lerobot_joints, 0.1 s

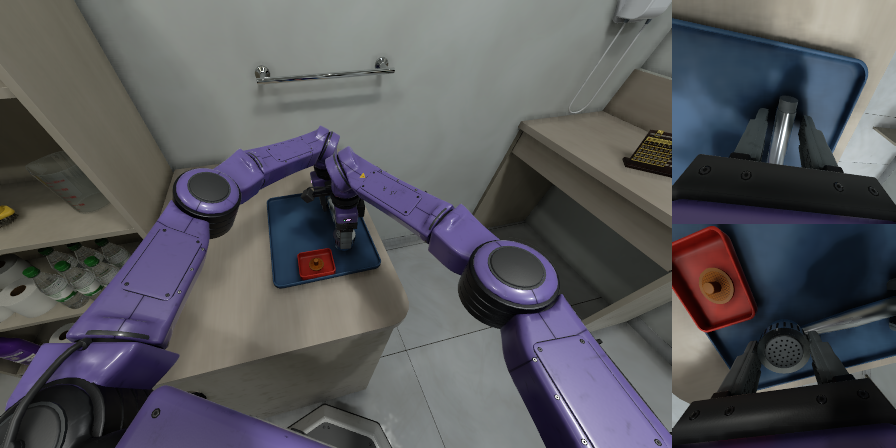R joints 93 -16 82 41 65 104 -88, 551 121 47, 0 0 -100, 93 36 0, 59. L joints 97 16 60 42 94 88 24, 682 193 22, 5 -8 -100, 49 -87 9, 40. Torso joints 630. Base. Head 16 48. Camera 126 22 565, 65 18 -74, 27 -96 0
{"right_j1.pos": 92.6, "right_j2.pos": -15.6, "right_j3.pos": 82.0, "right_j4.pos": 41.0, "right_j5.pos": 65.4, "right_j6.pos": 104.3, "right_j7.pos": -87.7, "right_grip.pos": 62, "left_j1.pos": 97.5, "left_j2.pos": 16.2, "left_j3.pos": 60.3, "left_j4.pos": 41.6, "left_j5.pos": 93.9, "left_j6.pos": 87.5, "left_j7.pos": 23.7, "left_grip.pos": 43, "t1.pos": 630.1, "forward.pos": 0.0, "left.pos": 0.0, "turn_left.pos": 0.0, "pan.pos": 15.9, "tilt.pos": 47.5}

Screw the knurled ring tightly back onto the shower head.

{"right_j1.pos": 92.6, "right_j2.pos": -15.7, "right_j3.pos": 82.0, "right_j4.pos": 40.9, "right_j5.pos": 65.4, "right_j6.pos": 104.3, "right_j7.pos": -87.7, "right_grip.pos": 53, "left_j1.pos": 97.6, "left_j2.pos": 16.3, "left_j3.pos": 60.3, "left_j4.pos": 42.0, "left_j5.pos": 93.9, "left_j6.pos": 87.5, "left_j7.pos": 23.8, "left_grip.pos": 43, "t1.pos": 630.2, "forward.pos": 0.0, "left.pos": 0.0, "turn_left.pos": 0.0, "pan.pos": 15.8, "tilt.pos": 47.5}
